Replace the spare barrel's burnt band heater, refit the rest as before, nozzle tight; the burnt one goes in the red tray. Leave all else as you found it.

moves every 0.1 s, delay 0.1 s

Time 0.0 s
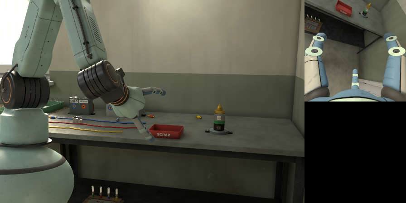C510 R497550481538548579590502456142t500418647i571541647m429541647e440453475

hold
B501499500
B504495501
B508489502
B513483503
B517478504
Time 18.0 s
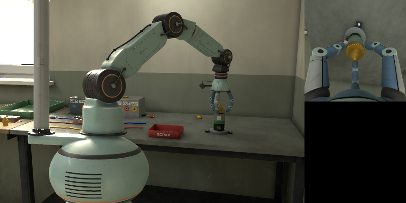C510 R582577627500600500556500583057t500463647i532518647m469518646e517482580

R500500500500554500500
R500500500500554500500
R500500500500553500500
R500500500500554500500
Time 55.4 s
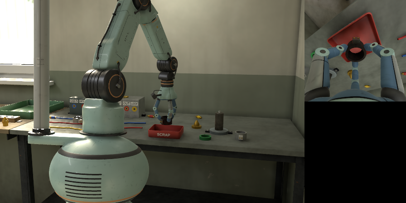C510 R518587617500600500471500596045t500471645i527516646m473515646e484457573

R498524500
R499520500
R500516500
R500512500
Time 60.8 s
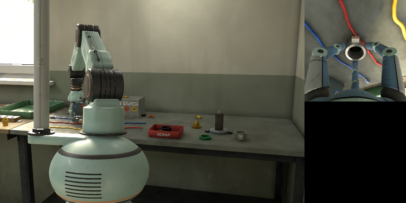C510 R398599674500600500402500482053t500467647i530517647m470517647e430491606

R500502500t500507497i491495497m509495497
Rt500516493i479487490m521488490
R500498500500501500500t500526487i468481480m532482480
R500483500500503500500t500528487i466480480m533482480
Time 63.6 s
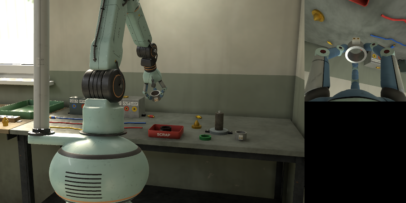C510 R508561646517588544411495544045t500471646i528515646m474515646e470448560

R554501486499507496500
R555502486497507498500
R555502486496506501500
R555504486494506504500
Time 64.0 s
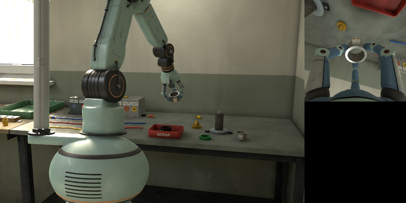C510 R532562640524589539415499553045t500471646i528515646m474515646e476449562

R554505487491506506500
R555506487488506509500
R553506488488506510500
R555507488487506511500
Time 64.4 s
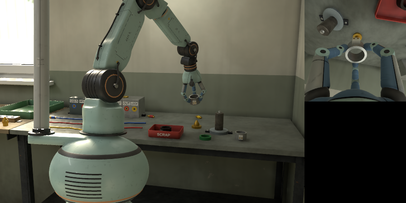C510 R559565633514597522421498562045t500471646i528515646m474515646e494459571

R553507488487506510500
R547509489488505509500
R539510491490504507500
R525513494494502504500
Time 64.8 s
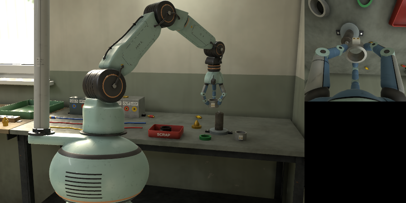C510 R577568629502600504426499567045t500471646i528515646m474515646e509471577

R511515498497501501500
R503510500i465481479
hold
R500500500
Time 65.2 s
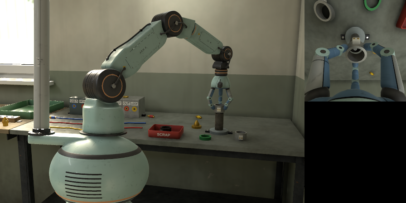C510 R582573628500600500427500568045t500471646i528516646m474515646e516481580

hold
hold
R500501500500499500500
R501503500500498500500
R501506499
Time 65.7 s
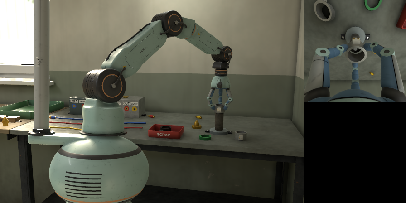C510 R582573627500600500427500568045t500471646i528516646m474515646e516481580

R500509499
R500520500
R500531500
R500536500
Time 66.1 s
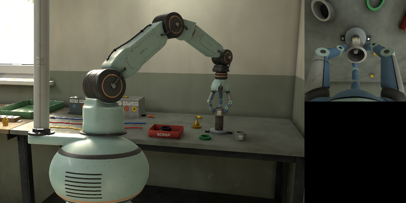C510 R583579627500600500426500567045t500471646i528516646m474515646e518483580

R500535500
R500527500t500525489i464481478m534485481
R500518500
R500509499
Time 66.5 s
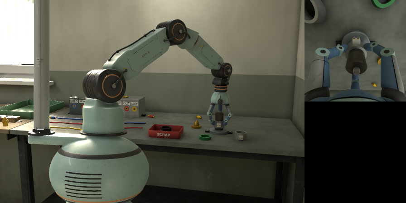C510 R583593627500600500426500567045t500471646i528516646m474515646e521489583

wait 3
R500500500t500513496i481490492m519492493
Rt500499500i499500500m501500500
R500499500t500498500i501501500m498501500
R500497500t500496500i503502500m497502500
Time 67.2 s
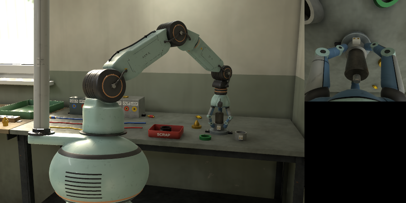C510 R583595627500600500426500567048t500470646i529517646m473516646e521490583

R499487500t500490500i508505500m492505500
R499474501t500481500i516509500m483510500
R499461501i512507500m487508500
R498454499t500491500i507504500
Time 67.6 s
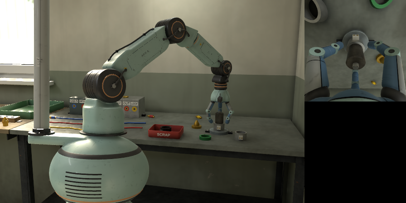C510 R582585627500600500426500567080t500452646i542524647m459524646e518485582

R491459490m498501500
R483469480
R477483471
R473496465
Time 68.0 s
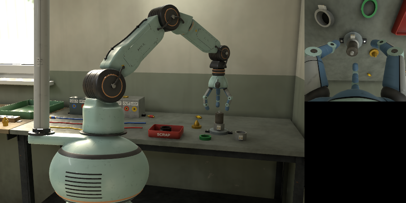C510 R577571621501600500426500567085t500450646i544525647m457525646e513475577

R472506463
R473512466
R477523471
R483534478
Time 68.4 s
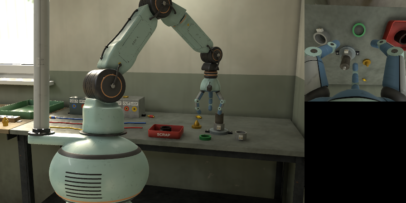C510 R566575606500600500426500567085t500450646i544525647m457525646e505464569

R490540487
R495540494
R498533498
R499523499
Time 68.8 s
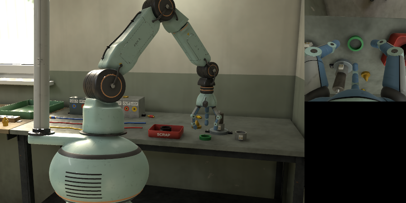C510 R562592601500600500426500567085t500450646i544525647m457525646e508466570

R500512500
hold
hold
hold
R500508501t500512500i490494500m510494500
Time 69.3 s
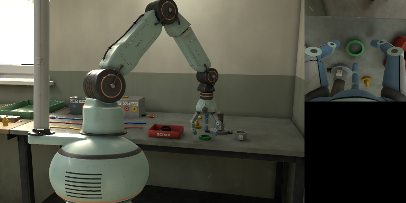C510 R562596601500600500426500567085t500450646i544525647m457525646e510470572

R500515501
R500513501t500512500i490494500m510494500
R500508501t500512500i489494500m510494500
R499504500t500511500i489494500m510494500
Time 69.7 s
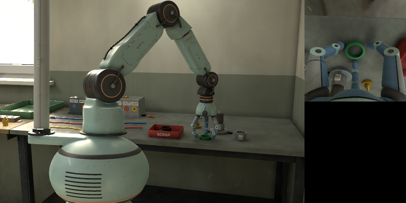C510 R562601601500600500426500567063t500462646i535520647m466520647e512472574

Rt500504500i496498500m504498500
Rt500506497i491494496m509495496
Rt500517493i478486489m523487489
Rt500527487i466480479m533481480
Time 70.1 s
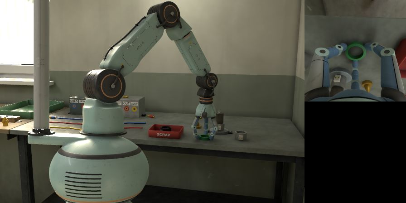C510 R562602601500600500426500567050t500468646i529517647m471517647e513473574

R500498500i467481481
R500486500m532482482
R500473500i469481482
R501461501t500525489i469480482
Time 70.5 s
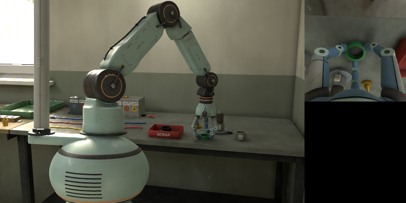C510 R562598601500600500426500567047t500470645i527517646m472515645e510469572

R502454503
R507453508
R513457515
R520468525
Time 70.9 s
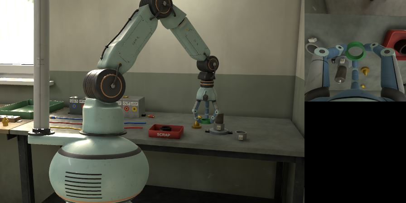C510 R564578604500600500426500567047t500470645i527516646m472515645e504463568

R526480533
R529490536
R530497537
R525503532
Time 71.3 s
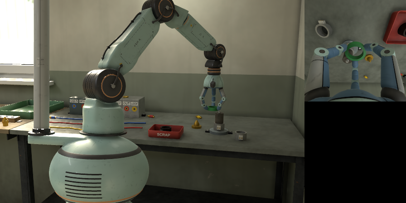C510 R573570616500600499426500567047t500470645i527516646m472515645e509469573

R520506524
R512510514
R505514507
R502509503
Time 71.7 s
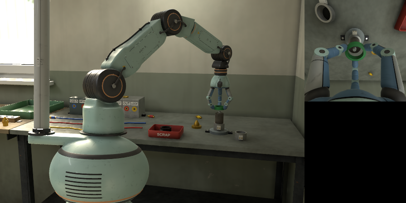C510 R582574627500600499426500567047t500470645i527516646m472515645e517481580

R500503501
hold
hold
R501501499
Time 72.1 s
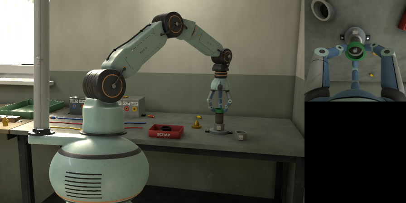C510 R582576628500600500426500567047t500470645i527516646m472515645e517481580

R501503499i470479482m533483482
R501506499
R500509500
R500519500
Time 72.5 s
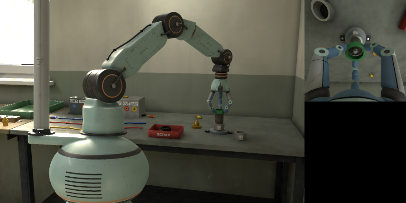C510 R582578627500600500426500567046t500470645i528516646m473516645e517482580

R500528500
R500526499
R500518499
R500509499
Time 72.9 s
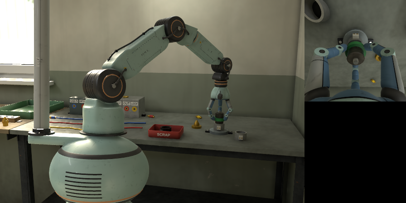C510 R582588627500600500426500567046t500470645i528516646m473516645e519487582

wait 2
R500500500t500519492i475484488m525486488
Rt500507498i491494497m509495497
R500499500t500499500i501500500m499500500
R500497500t500497500i502501500m498502500
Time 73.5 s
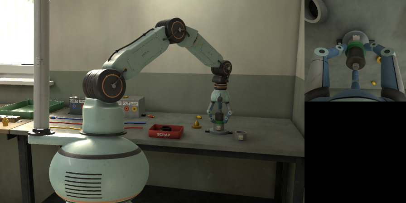C510 R582589627500600500426500567047t500469645i528516646m473516646e520487582

R500491500t500496500i504502500m496502500
R500484500t500483500i514508500m486508500
R499474500t500485501
R500467499i509506501m490505501
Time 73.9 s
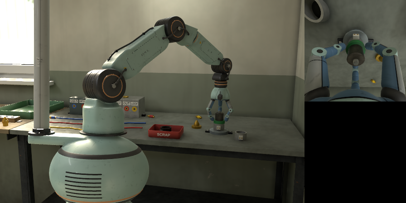C510 R582584627500600500426500567069t500457646i537521646m464521646e518484581

R508467488i503502500
R517474475500501500500
R524484465t500499500
R527497460500501501500
